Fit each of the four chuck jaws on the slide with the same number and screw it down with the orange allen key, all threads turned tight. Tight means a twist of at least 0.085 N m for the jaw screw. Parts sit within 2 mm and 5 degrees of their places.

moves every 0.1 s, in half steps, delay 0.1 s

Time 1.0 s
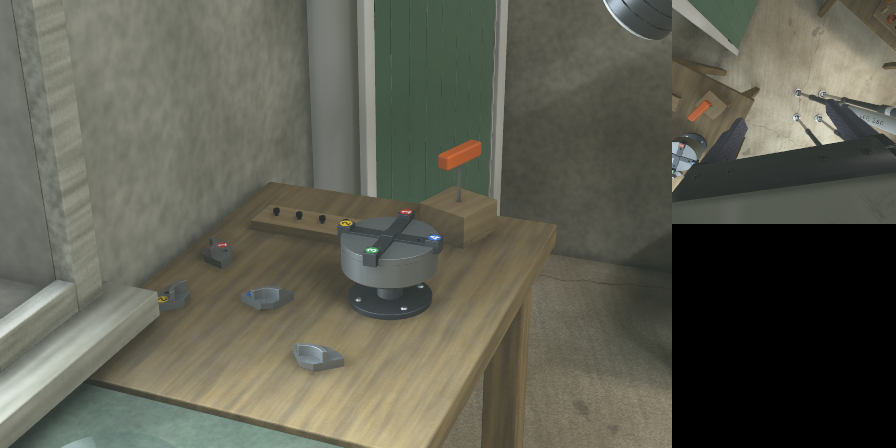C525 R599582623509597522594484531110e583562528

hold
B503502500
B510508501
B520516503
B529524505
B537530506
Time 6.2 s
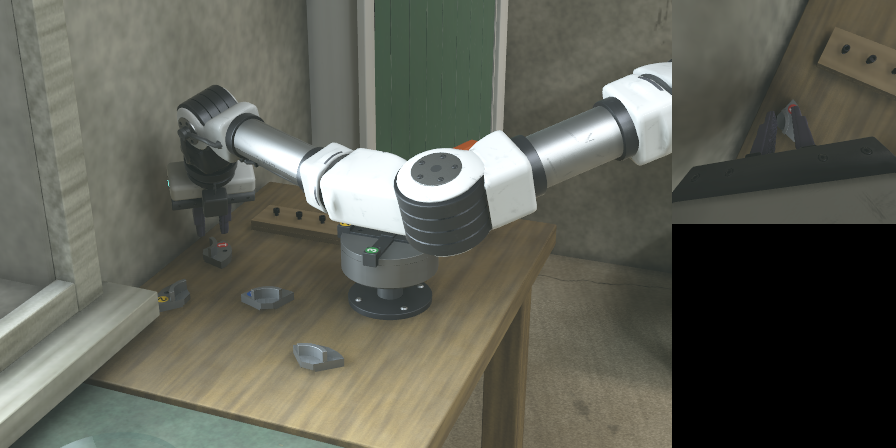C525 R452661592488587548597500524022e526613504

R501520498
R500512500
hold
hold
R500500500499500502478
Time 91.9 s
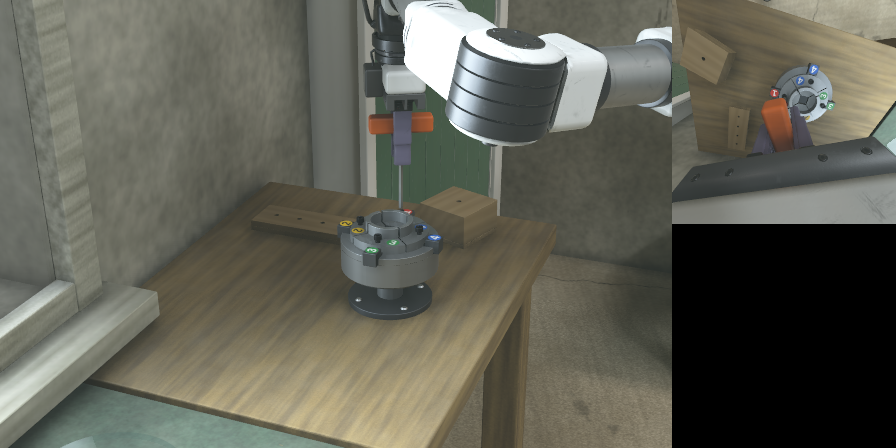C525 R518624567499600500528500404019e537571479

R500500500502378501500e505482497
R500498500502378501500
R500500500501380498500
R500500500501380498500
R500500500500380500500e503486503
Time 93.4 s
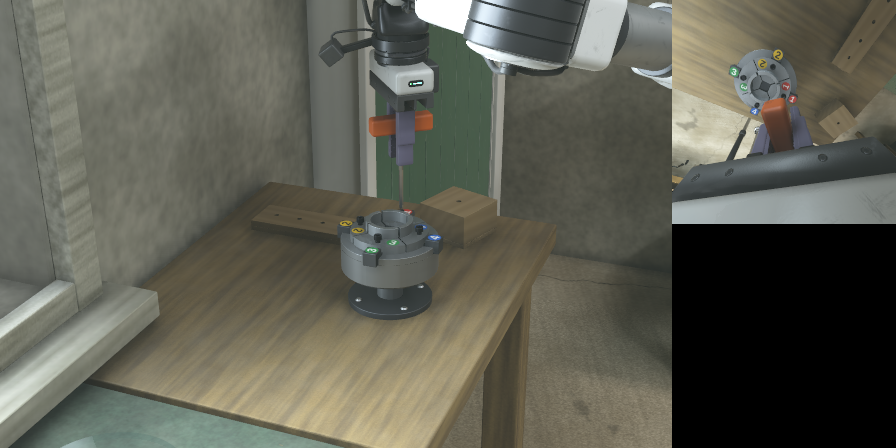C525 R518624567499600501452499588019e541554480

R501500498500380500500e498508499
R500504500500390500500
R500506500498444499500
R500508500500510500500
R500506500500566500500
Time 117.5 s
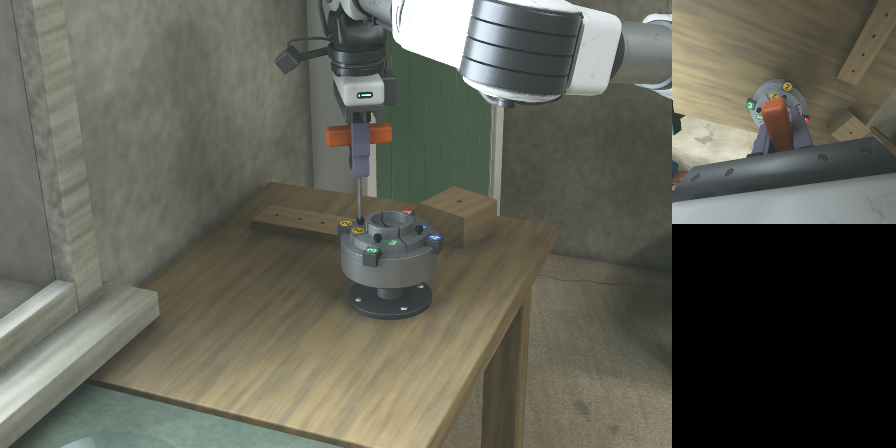C525 R504625562499600500509500600019e539564478

R500504500498620499500
R500504500500620500500
R500502500501620498500
R500502500498620499500
R500502500500620500500
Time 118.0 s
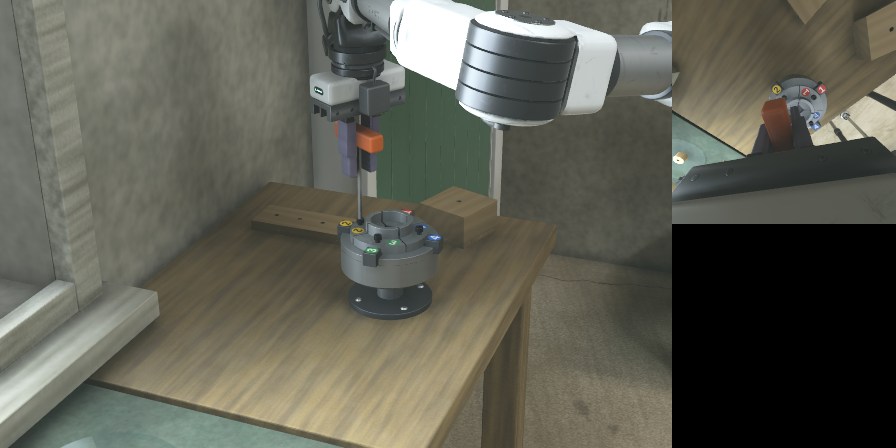C525 R504625562499600501593501536019e538569477

R501502498500618500500
R501502498500618500500
R500502500498620499500
R500502500498620499500
R500502500500620500500
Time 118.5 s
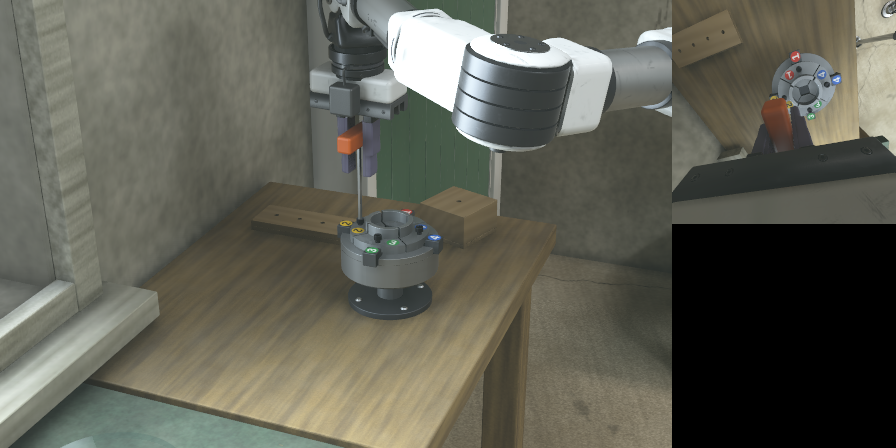C525 R504625562499600501574501433019e537574477

R501502498500620500500
R500502500500618500500
R500502500500618500500
R500502500500620500500
R500502500499620502500
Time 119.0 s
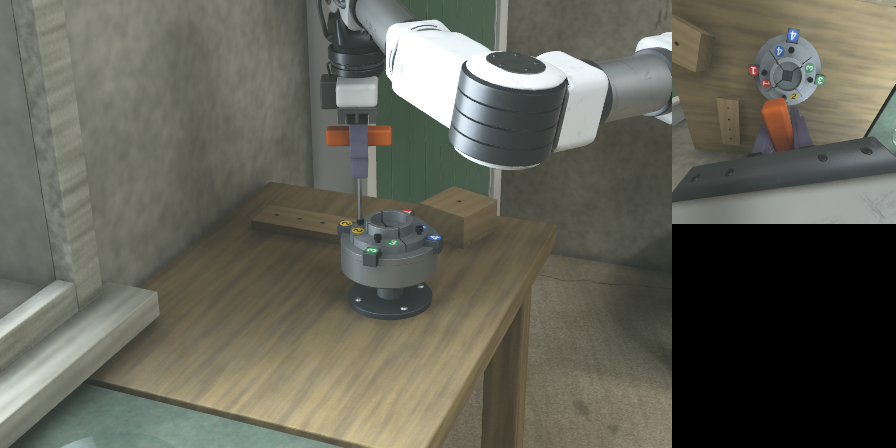C525 R505625561499600501474501404019e537578477

R500500500499610502500
R500494500500556500500
R500488500500494500500e499500502
R500488500500436500500
R500494500500398500500
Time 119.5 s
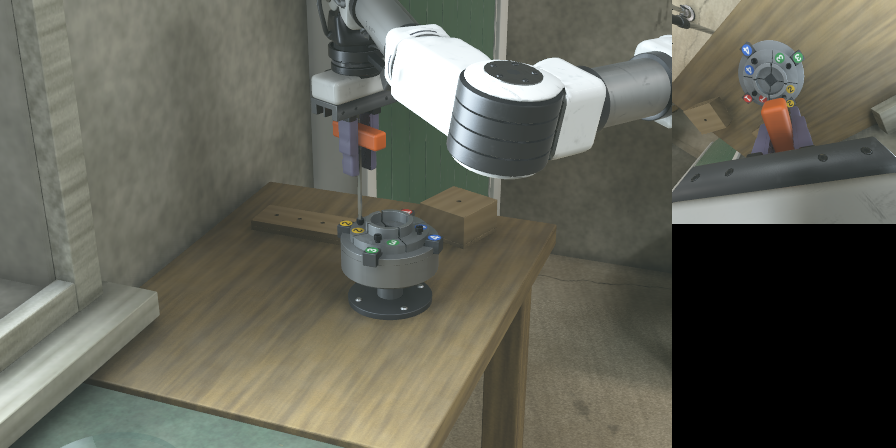C525 R505624561499600501433500426019e537579477

R500498500500382500500
R500500500500380500500
R499500502500380500500
R499500502501380498500
R502500501501380498500
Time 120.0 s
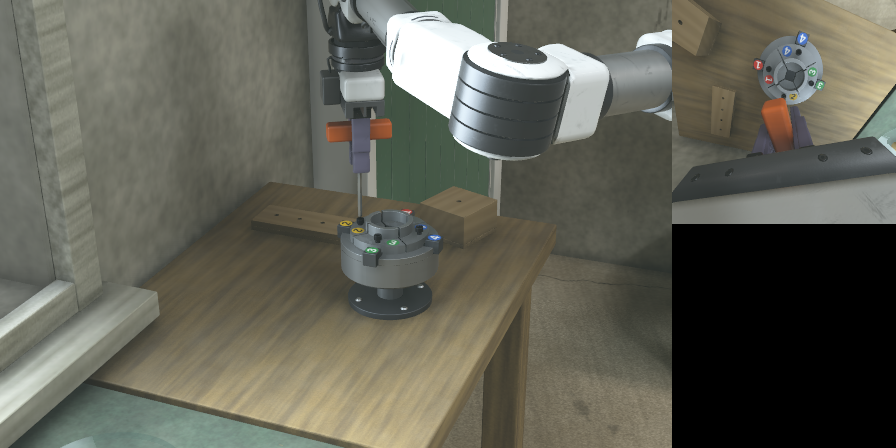C525 R504624562499600500534500406019e537573477

R500500500500380500500e503484500
R500498500500380500500
R500500500500380500500
R500500500500380500500
R500500500500378500500
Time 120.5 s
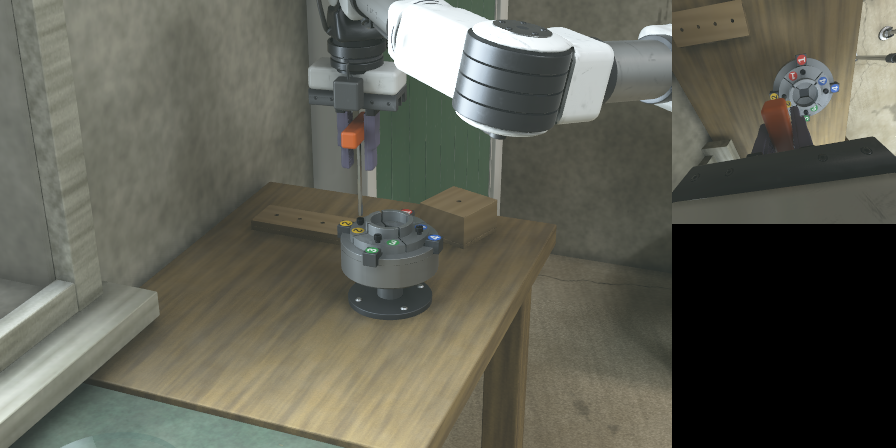C525 R505624562499600500599501489019e538568478

R500500500500378500500e504480501
R498500499500380500500e503488500
R498500499500380500500e502492501
R500498500500378500500
R500498500500378500500
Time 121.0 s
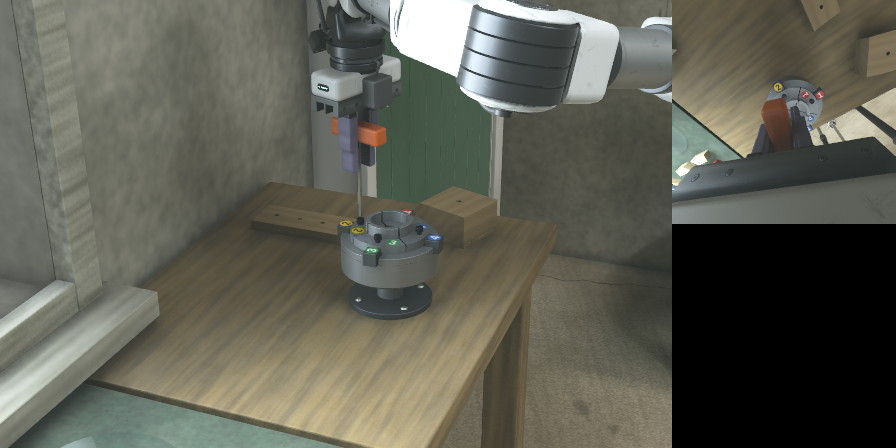C525 R504624562499600501553500585019e539563478

R500500500500380500500e506476502
R501500498500380500500
R501500498500380500500
R501500498500380500500
R500500500500380500500e500496503
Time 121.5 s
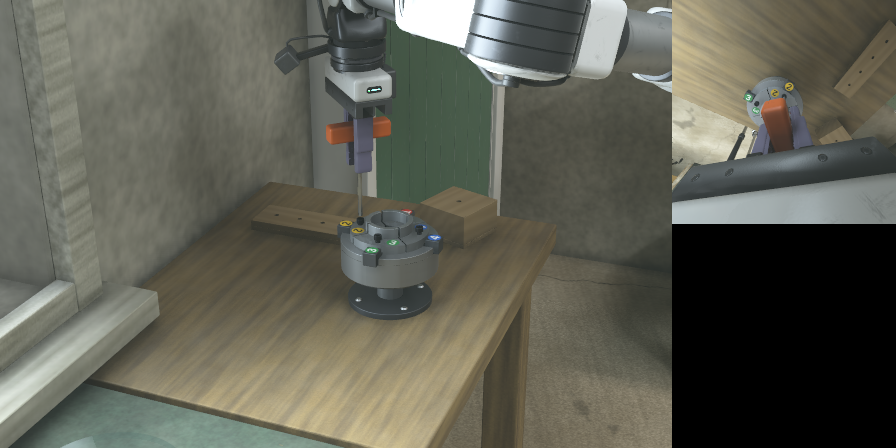C525 R505624562499600501447499585019e541555479

R500500500500378500500e497508500
R500504500500386500500
R500502500498430499500
R500500500500474500500
hold
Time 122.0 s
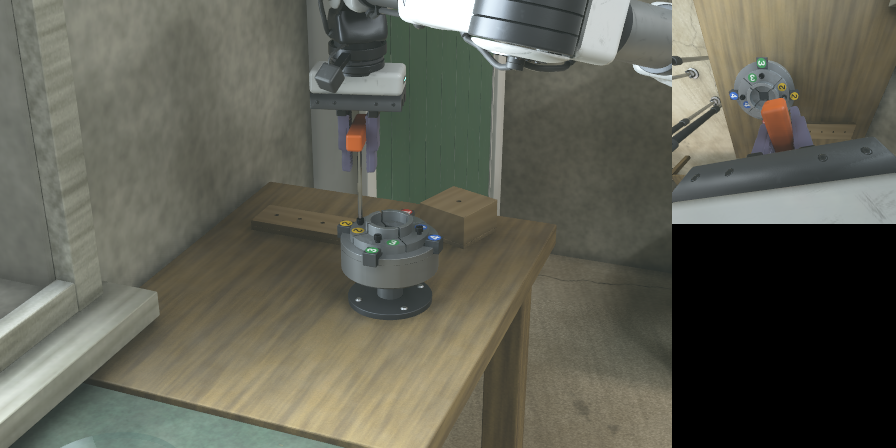C525 R505624562499600500401499514019e541554479

hold
R500504503500516500500
R500506503500538500500
R499506502500572500500
R499504502500602500500
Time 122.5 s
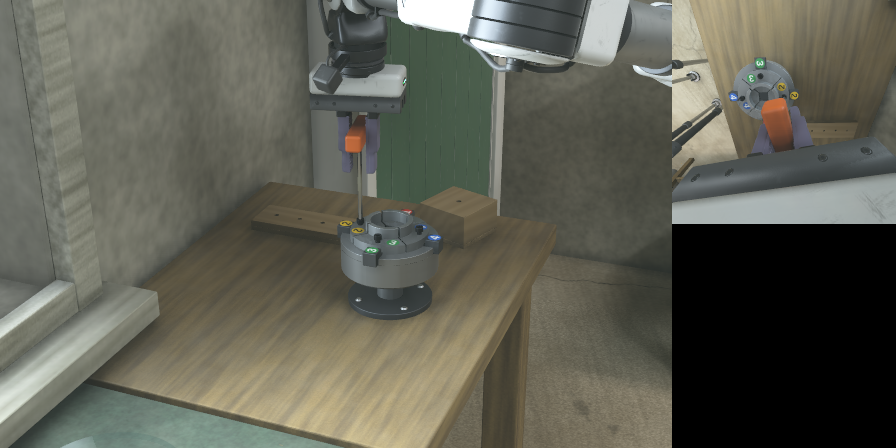C525 R505625562499600500405499532019e541556479

R499502502500616500500
R500500500500620500500e492536493
R500500500501620498500
R500502500501620498500
R502502501500620500500
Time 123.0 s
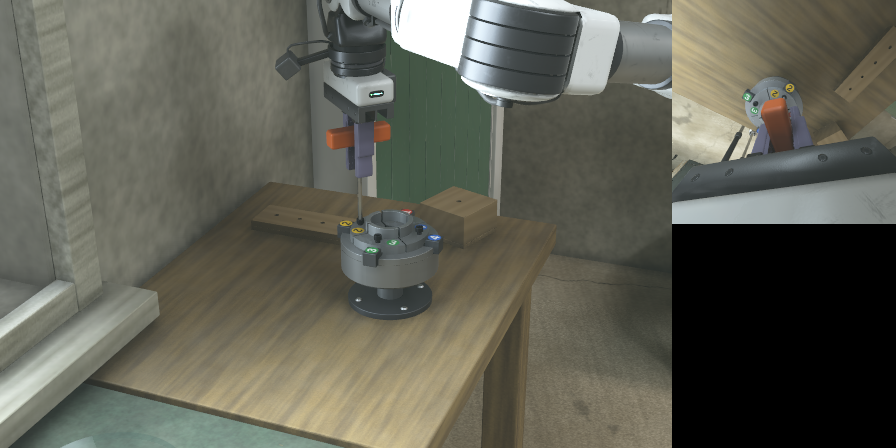C525 R504625562499600500483500599019e539565478

R500502503500620500500
R502502501501622498500
R500502500501622498500
R502502501501620498500
R502502501500620500500
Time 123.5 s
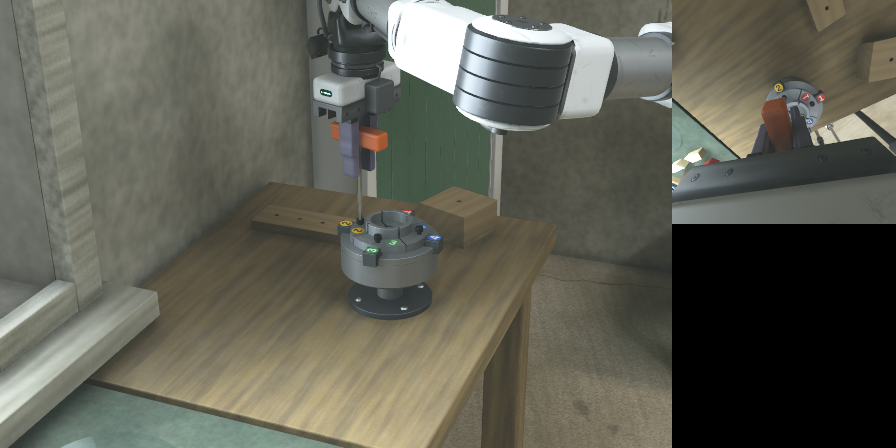C525 R504625562499600500582501558019e538570477

R502502501500620500500e497528497
R502502501501620498500
R500502500500620497500
R502502501500620497500
R502502501500620500500
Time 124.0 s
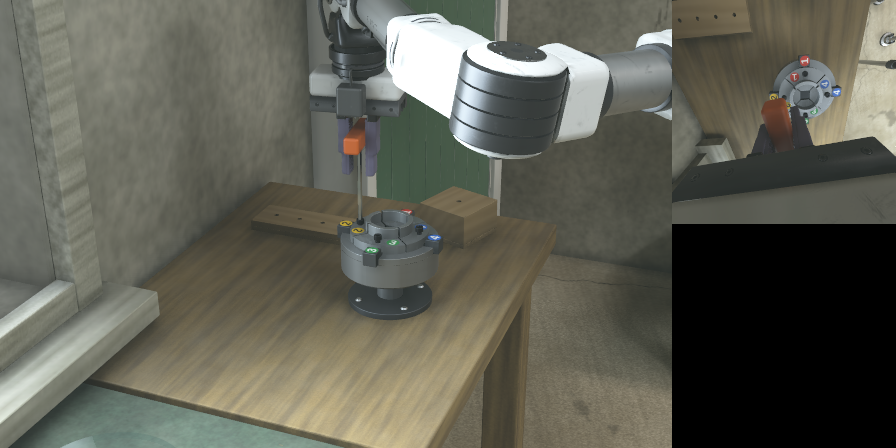C525 R505626562499600500588501452019e537576477

R502502501500622500500
R500502500501622498500
R500502500500620497500
R500502500500620500500
R500502500500620500500
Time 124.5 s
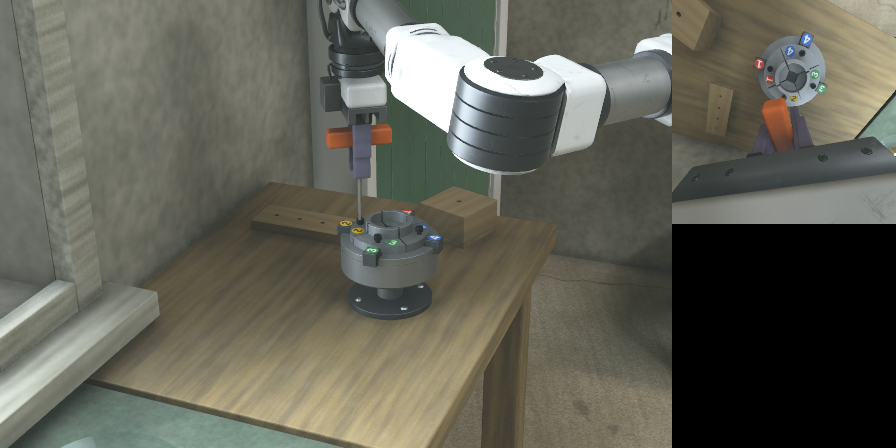C525 R505626562499600500496500400019e536579478

R500502500500620500500e497520503
R499500502500610500500
R499494502500558500500
R500488500501494498500
R500488500502436501500
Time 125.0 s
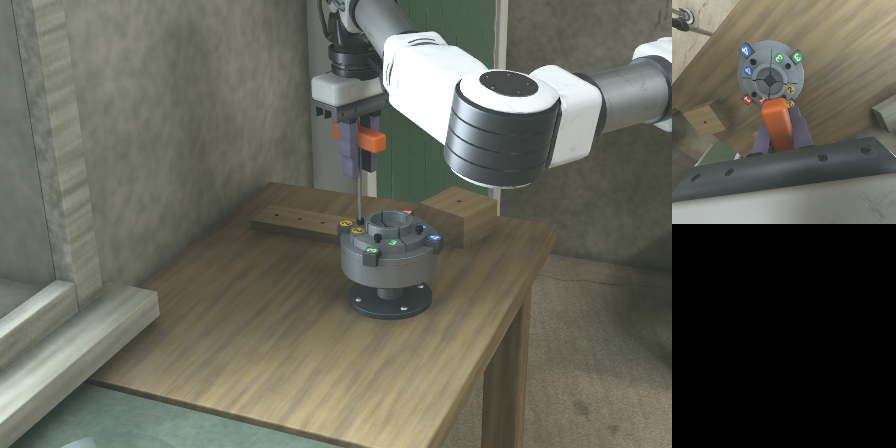C525 R505625562499600500425499434019e536581478

R500494500502398501500
R500498500500382500500
R500500500500380500500
R502500501500380500500
R502500501501380498500e503492497
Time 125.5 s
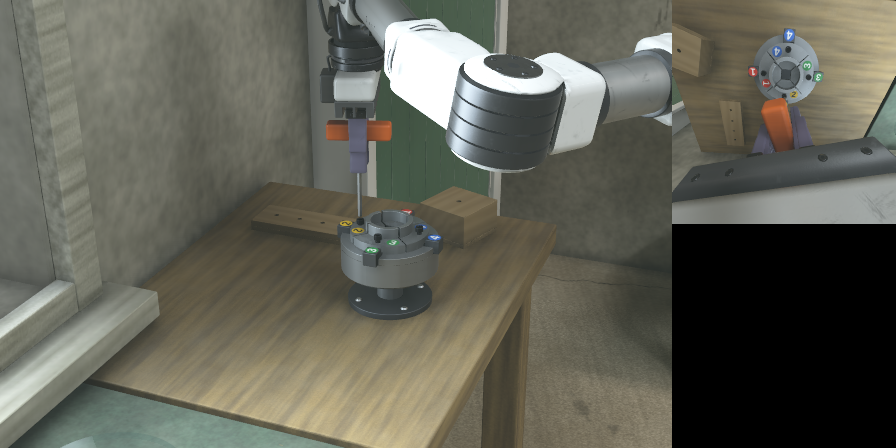C525 R505624562499600500512500401019e537576478

R499500502501380498500
R497500500500380500500
R500498500500380500500
R502498501500380500500
R500500500500378500500
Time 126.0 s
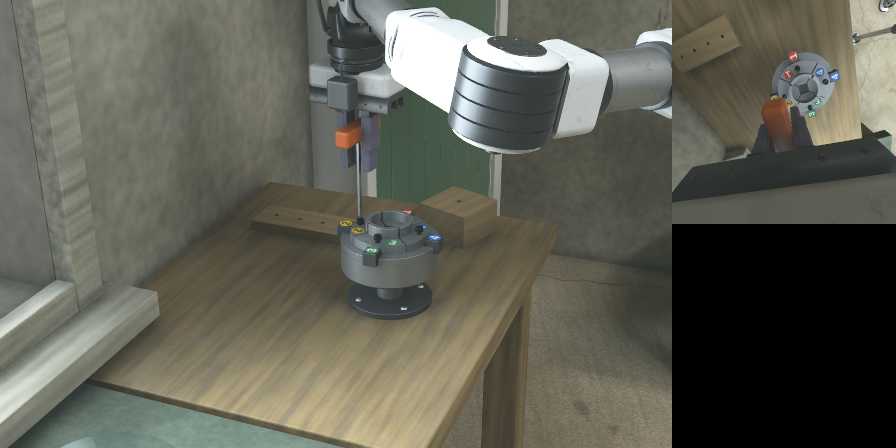C525 R505624562499600501594501467019e537572478

R500500500500378500500e503484500
R500500500500380500500
R498500499500380500500
R498500499500380500500
R500500500500380500500
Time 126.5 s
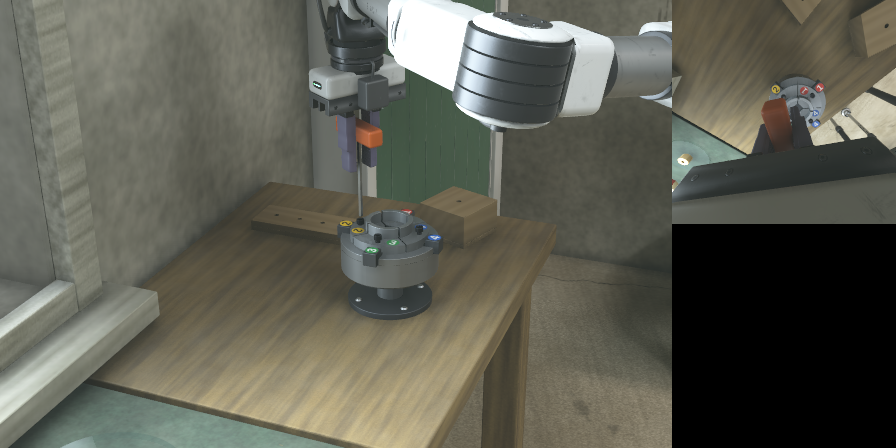C525 R504624562499600501571500571019e538566478

R500500500500378500500
R501498498500378500500e506476502
R501500498500380500500
R500500500500380500500
R498500499500378500500
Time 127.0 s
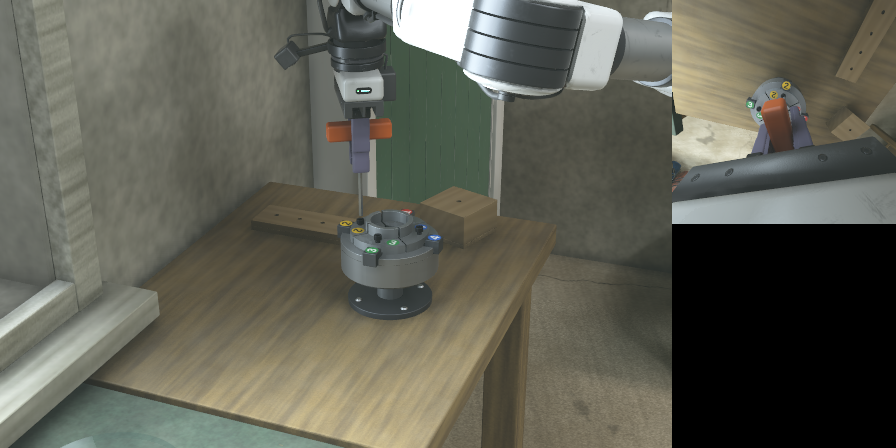C525 R505624562499600501468499595019e540558479

R500500500500378500500
R500502500500380500500e502494501
R500502500500390500500e497512497
R501506498500444500500
R500508500500510500500
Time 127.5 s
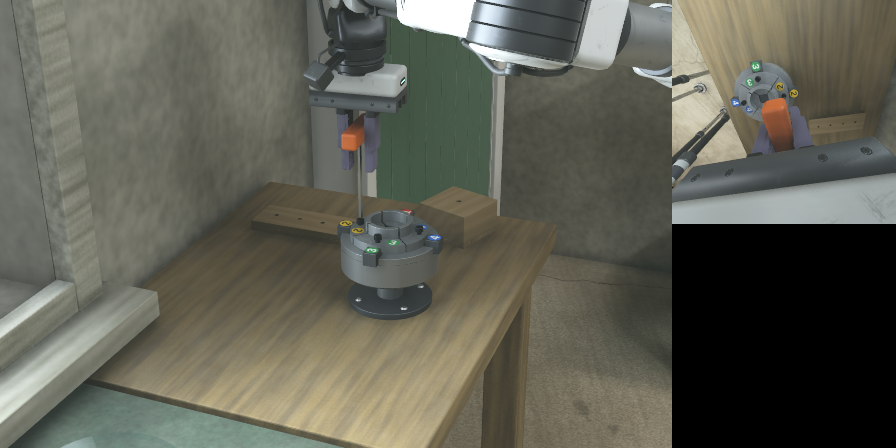C525 R504624562499600501402499520019e541556479

R500506500500566500500
R499502502500602500500
R499502502500618500500
R499502502500620500500
R500502500501620498500e494536495
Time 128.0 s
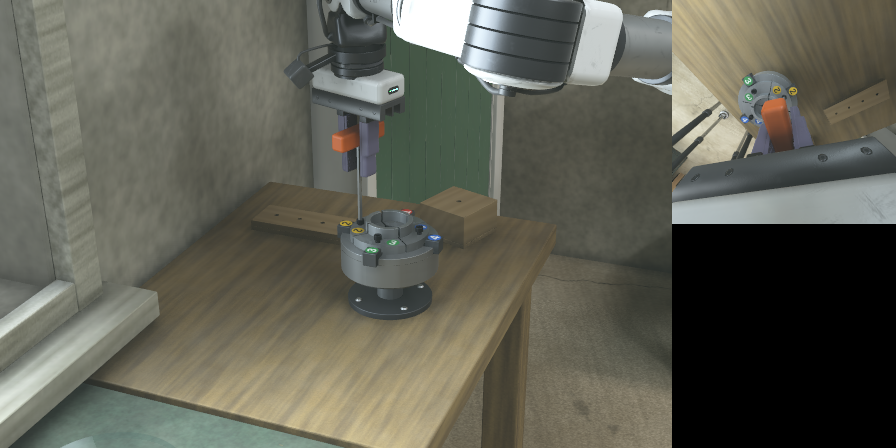C525 R504625562499600500443500582019e539562478

R500502500501620498500e497520497
R500504500500620500500
R502502501500620500500
R502502501500620500500
R502502501501620498500
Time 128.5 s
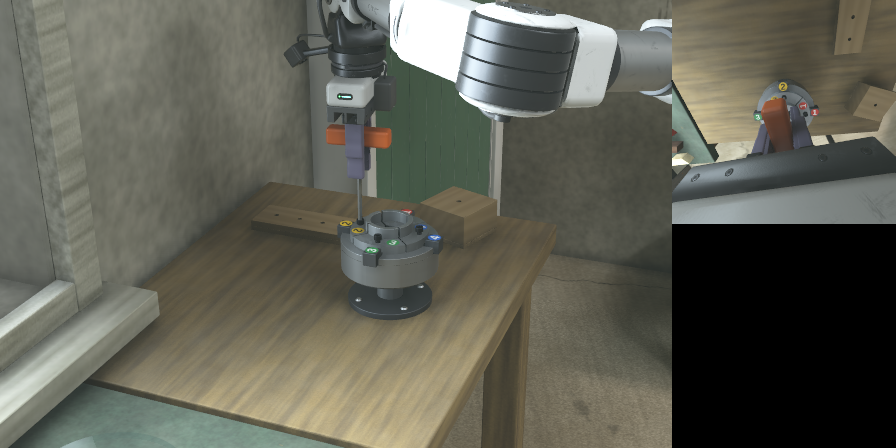C525 R504626562499600500549501587019e538567478

R500502500501620498500
R502502501501620498500
R502502501500620500500
R502502501500622500500
R502502501500622497500
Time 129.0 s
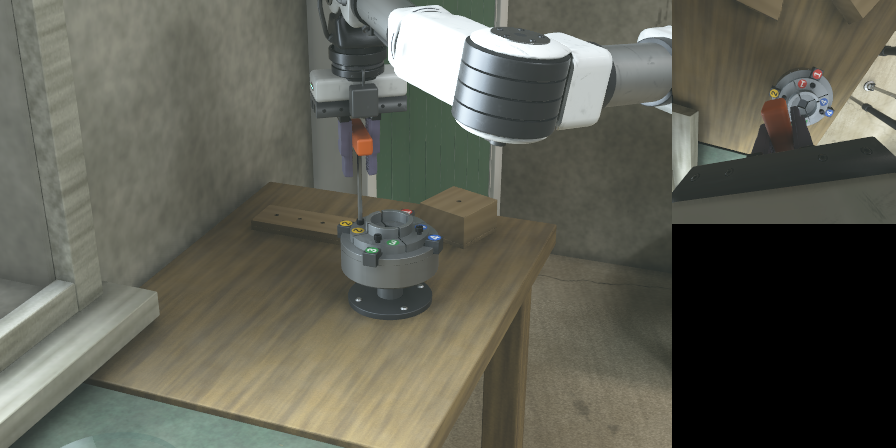C525 R505626562498600500600502495019e537573477

R500502500500620497500
R502502501501620498500
R502502501500620500500
R502502501500620500500
R500502500501620498500e496522505
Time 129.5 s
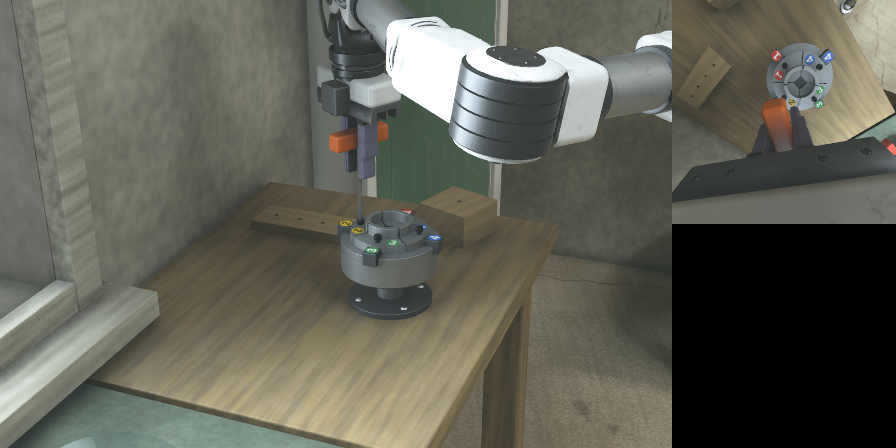C525 R505626562498600500539501408019e537577477

R500502500501620498500
R500502500500622500500
R502502501500622500500
R499502502500612500500
R499502502500570500500
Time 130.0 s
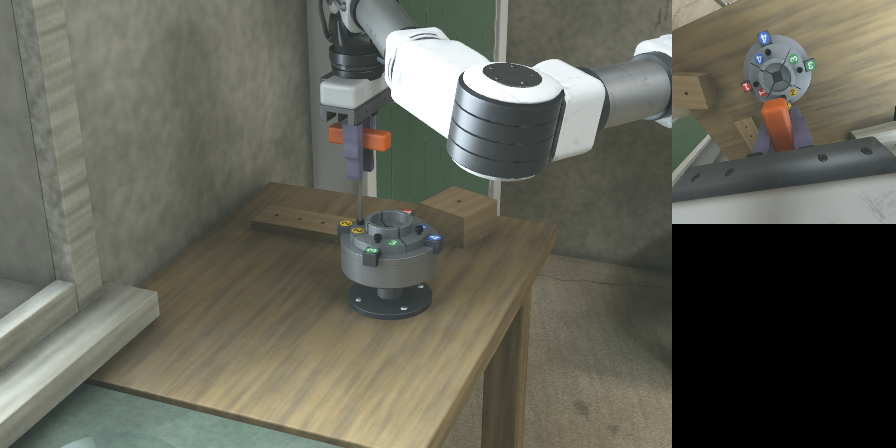C525 R505626562499600500435499424019e536580478

R499502502500526500500
hold
hold
R500494500503502500500
R500488500503498500500
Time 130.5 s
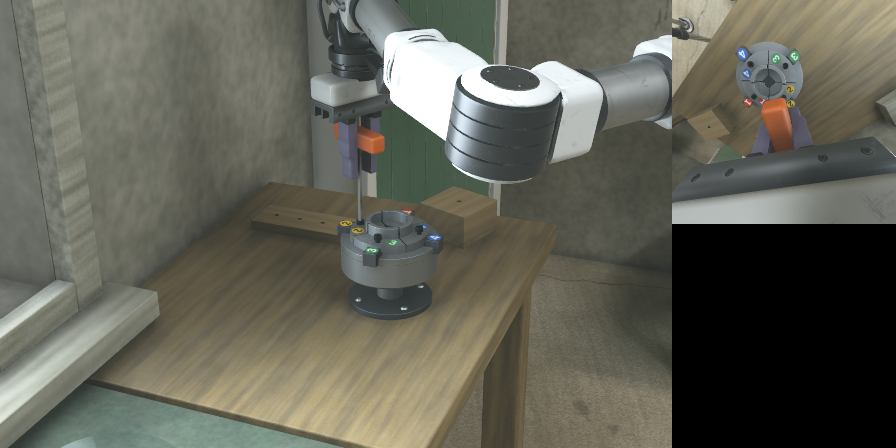C525 R505626562499600500420499440019e536581478

R500488500500458500500
R500494500500412500500e501492498
R500498500500390500500
R500498500500386500500
R500498500500386500500
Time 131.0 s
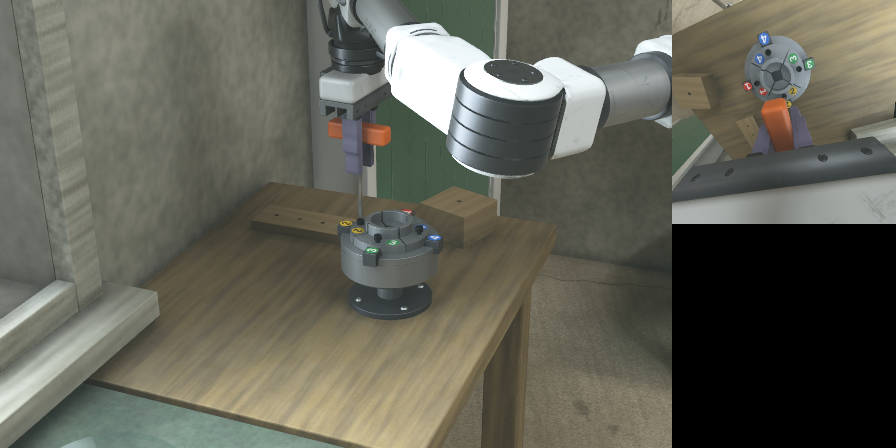C525 R505624562499600500470500404019e537577478

R500500500500386500500
R500500500501386498500
R500500500501386498500e503492497
R500500500500386500500
R500500500500386500500
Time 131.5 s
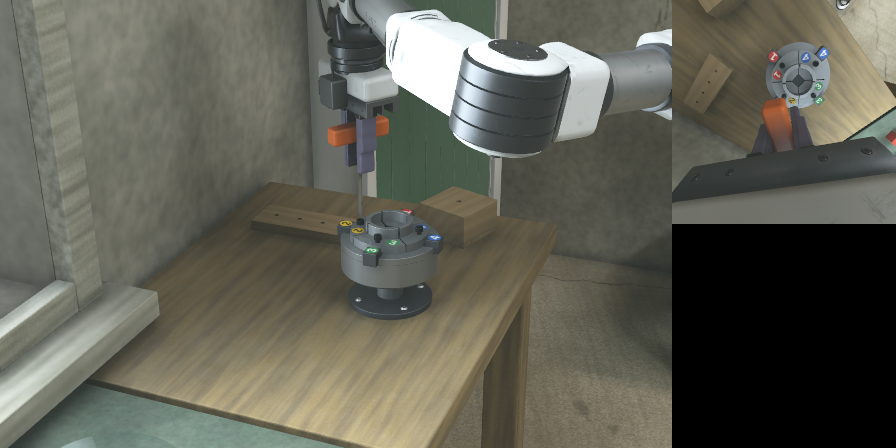C525 R505624562500600501569501427019e537574477

R500500500500386500500
R500500500500386500500
R500500500500386500500
R500500500500386500500
R499500502500386500500
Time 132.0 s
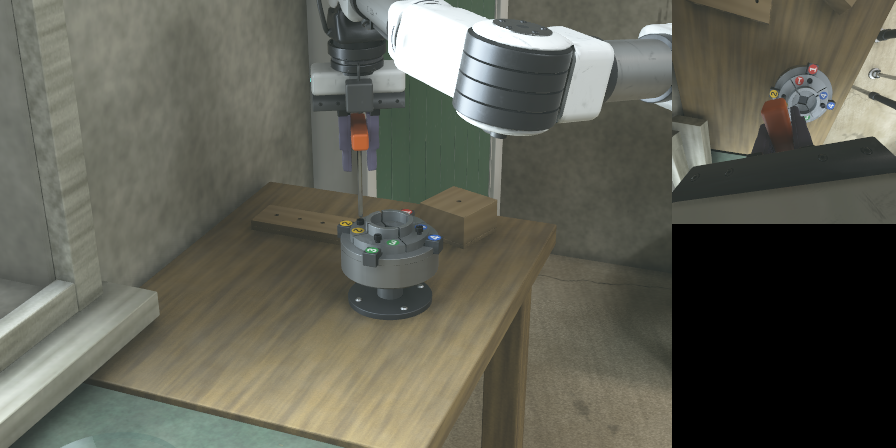C525 R505624562499600501597500524019e538567477

R498500499500386500500e503482503
R500500500500386500500
R500500500500386500500
R500498500500388500500
R500500497500386500500
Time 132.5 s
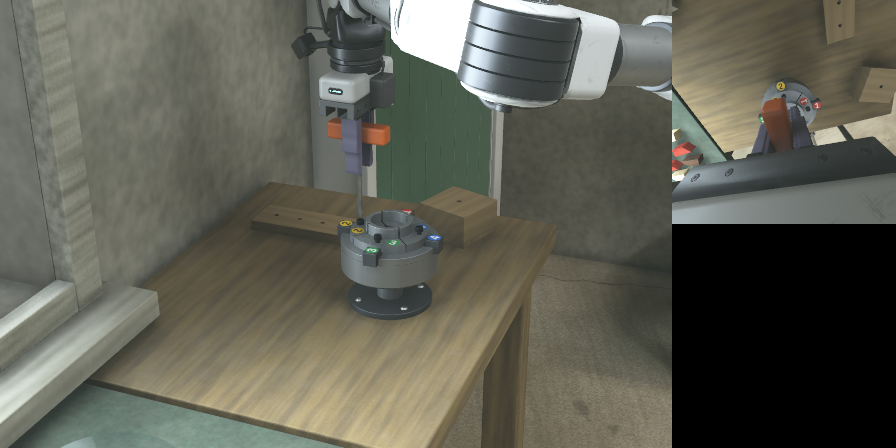C525 R504624562499600501527500596019e540561478

R500500497500386500500
R500500500500386500500
R502500501500386500500e506476505
R500498500500386500500e500502500
R500500500500386500500e498508499
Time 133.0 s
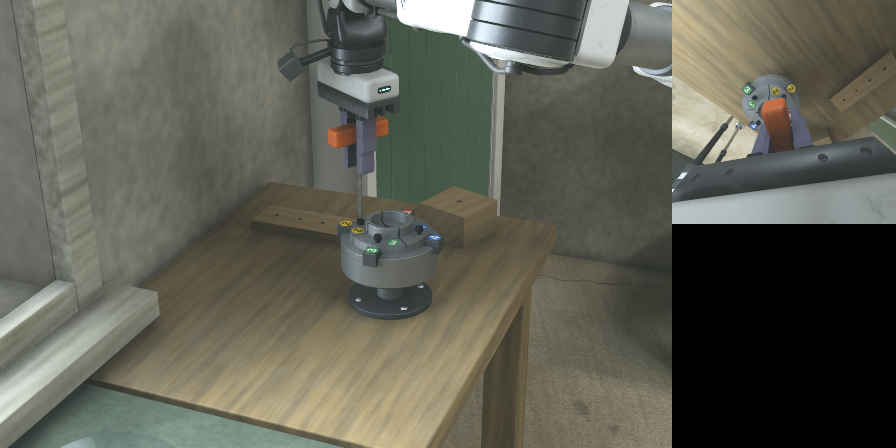C525 R505624562499600501429499571019e541556479

R500504500500396500500
R500508500500450500500
R500508500500510500500
R500506500500564500500
R500502500500598500500
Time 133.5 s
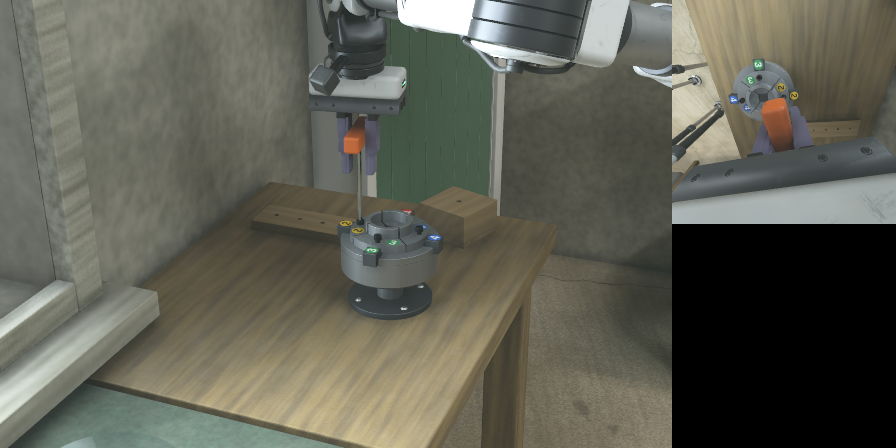C525 R504625562499600500406499535019e541556479

R500500500500610500500
R500502500500612500500
R500502500500614500500
R500502500500614500500e493534496
R500502500500614500500e496518499
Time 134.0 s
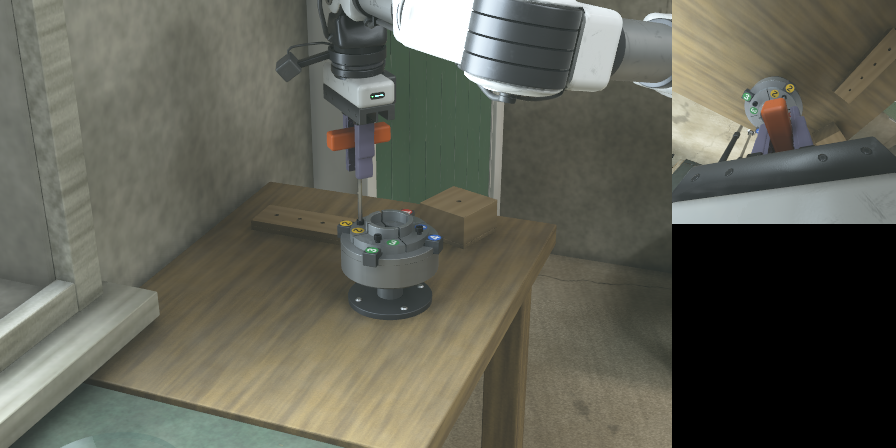C525 R504626562499600500481499598019e539564478

R500502500500614500500
R500502500500614500500
R500504500500614500500
R500504500498614499500
R500502500498614499500
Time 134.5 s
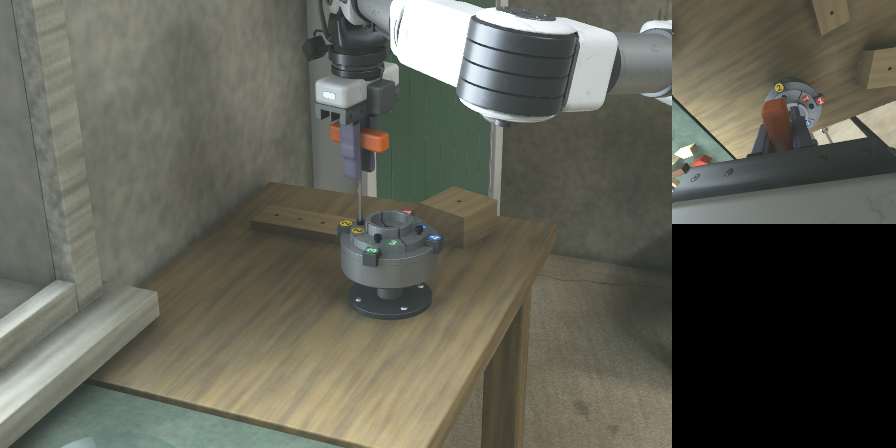C525 R504626562499600501576501565019e538568477

R500502500500614500500
R500502500500614500500
R500502500500614500500
R500502500500614500500
R500502500500614500500
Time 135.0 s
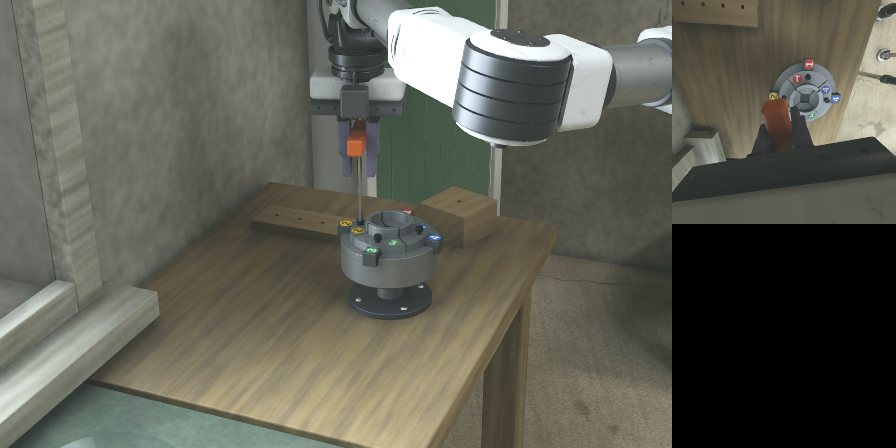C525 R504626562499600501594501465019e538573477

R500502500500614500500
R500502500498614499500
R500502500500614500500
R500502500500614500500e497524500
R500502500500614500500
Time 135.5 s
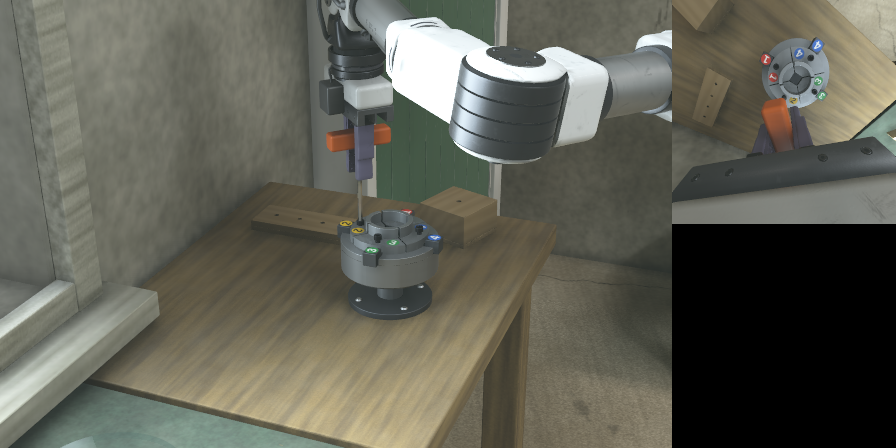C525 R505626562499600501516501401019e537578477

R500502500500606500500
R500502500500594500500
R500502500500572500500
R500502500500548500500
R500502500500524500500
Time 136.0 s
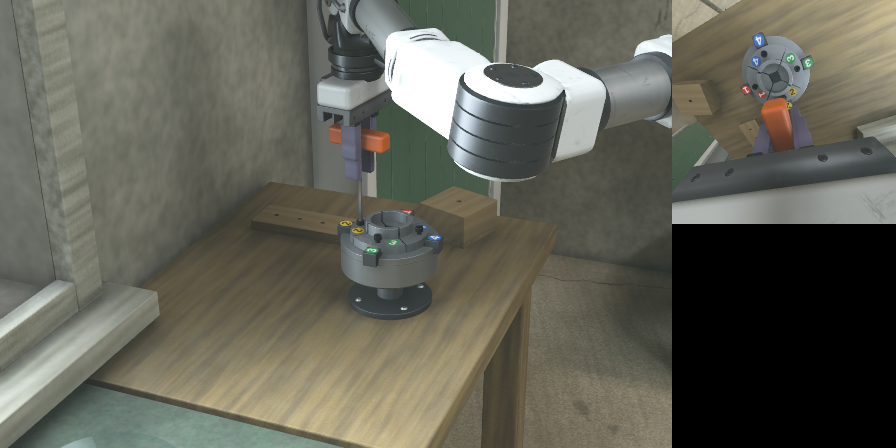C525 R505626561499600501438500421019e537580477

hold
hold
R500494500500496500500
R500488500500482500500
R500476500500442500500
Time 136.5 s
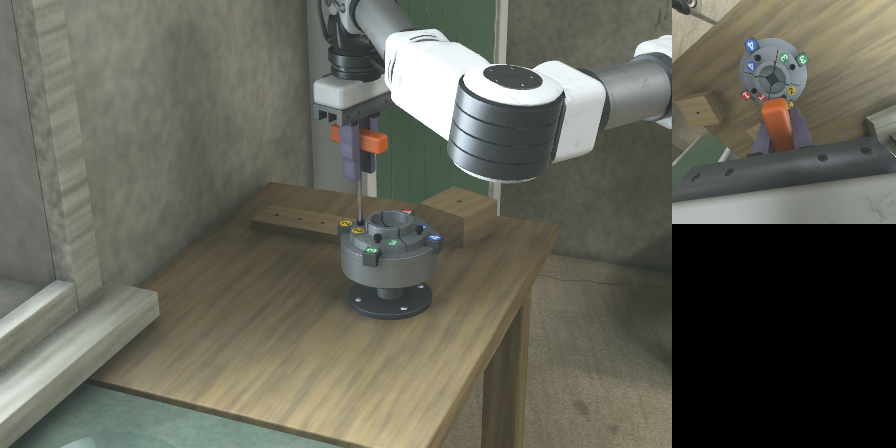C525 R504626561499600501435500424019e537579477

R502474501500402500500
R501484498500384500500
R501494496500380500500
R504500493500380500500
R505500488500380500500
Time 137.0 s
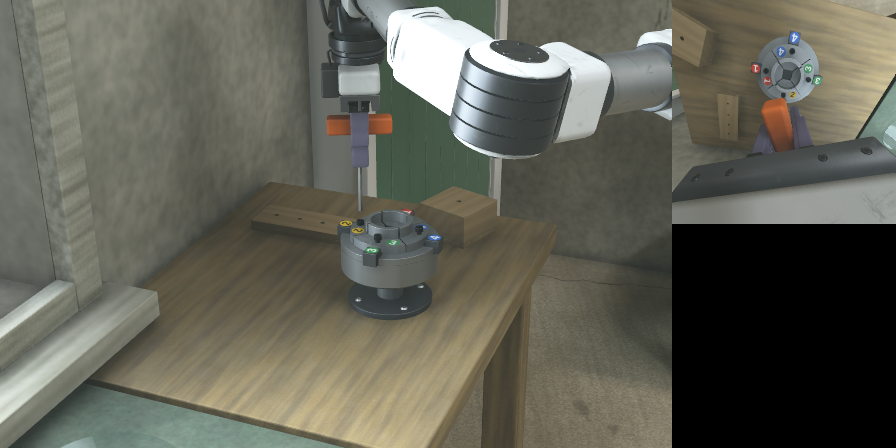C525 R505621561499600500523501403019e538573477

R506500484501380498500e515486486
R506500481501380498500e517486483
R507500480500380500500e519482482
R508498478500380500500
R508500478500380500500
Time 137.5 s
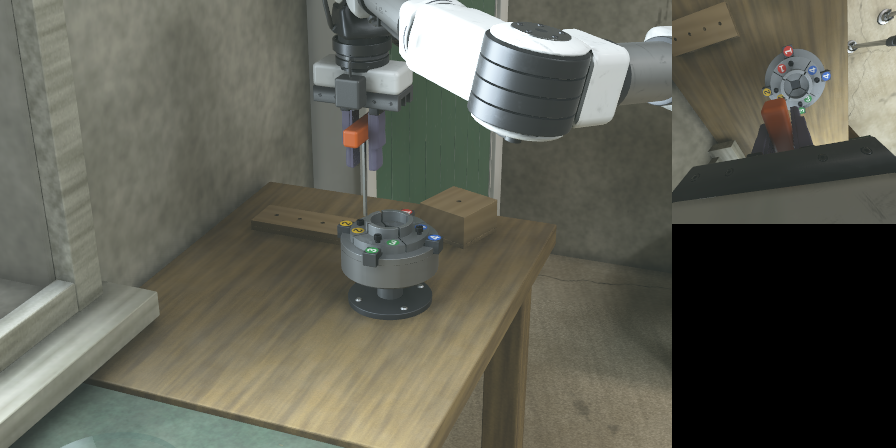C525 R507621556499600501597501477019e543567472

R507500477500380500500
R508500478500380500500
R508500478500380500500
R507500482500380500500
R505500485500380500500
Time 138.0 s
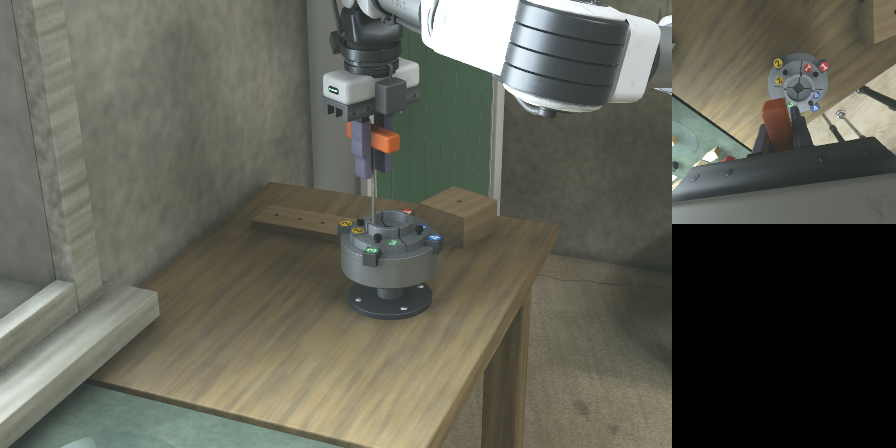C525 R509622550499600500563500577019e549559469

R504500490500380500500
R501500493500380500500e508490497
R503504497500382500500e501508496
R501512498501382498500
R500510500500380500500e500500500
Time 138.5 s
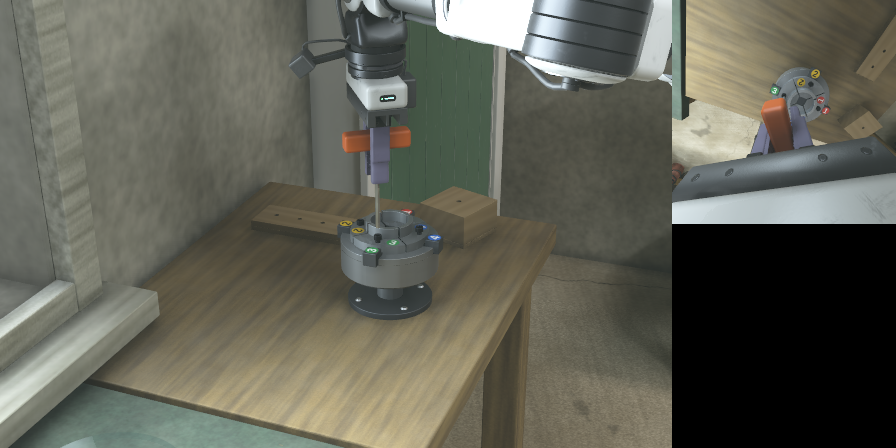C525 R510622548499600500459499591019e551555468

R500506500500390500500e497508500
R500506500500444500500
R500508500500508500500
R500506500500562500500
R500502500500596500500
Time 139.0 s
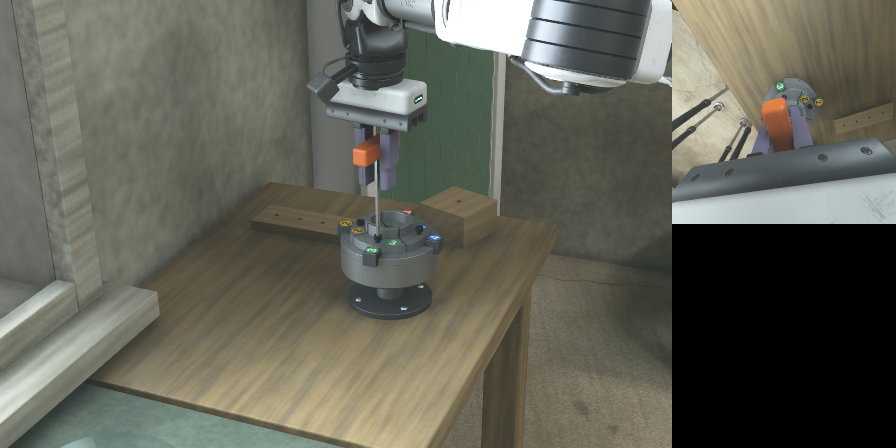C525 R510624548499600500422499563019e551558468

R500502500500610500500
R500502500500610500500e492538493
R500502500500610500500e494526498
R499502502500610500500
R500502500500612500500
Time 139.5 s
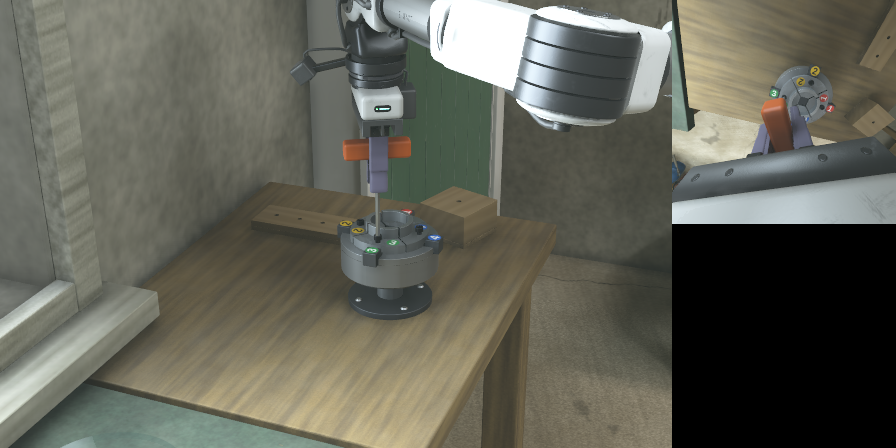C525 R510625548499600500511500599019e549565467

R500502500500612500500
R500502500500610500500
R502502501500610500500
R502502501500612500500
R500504500500612500500
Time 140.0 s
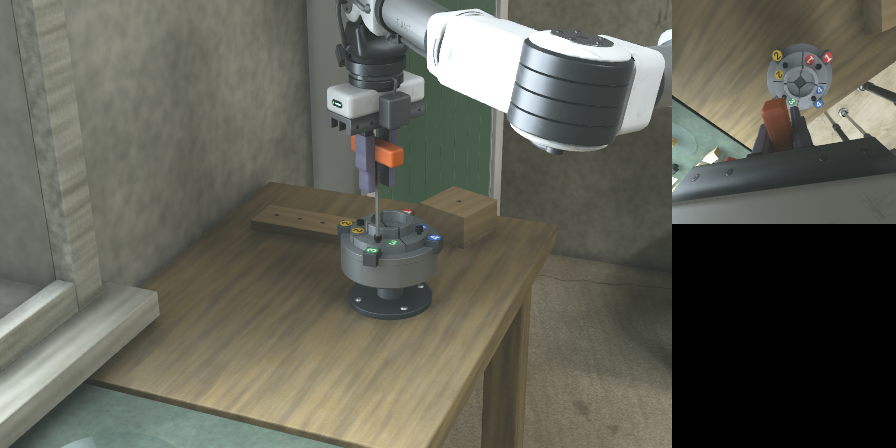C525 R510625548499600500591501542019e548571466

R500502500501610498500
R500502500501610498500
R502502501500612500500
R502502501500612500500
R502502501500610500500
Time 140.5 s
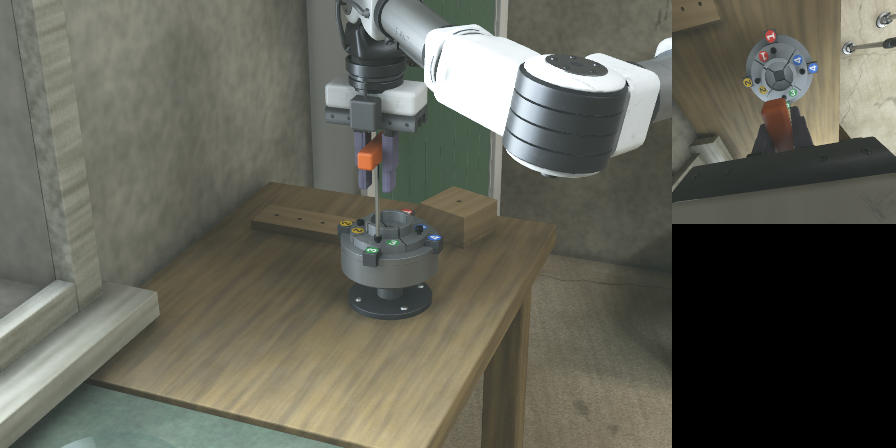C525 R510625548499600500582501443019e547576466

R500502500498610499500
R500502500500610500500
R500502500501610498500
R500502500500612500500
R500502500500612500500
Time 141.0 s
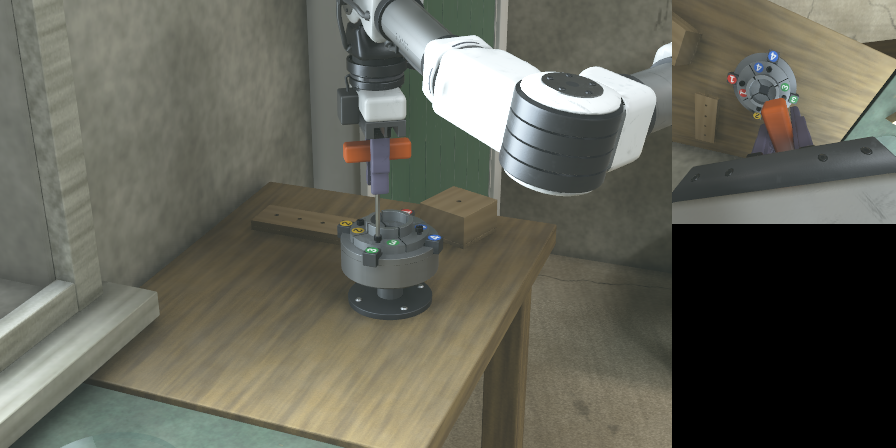C525 R510625548499600501494501400019e547580466

R500502500500612500500
R500502500500604500500e496516505
R500502500500564500500
R500502500500524500500
hold
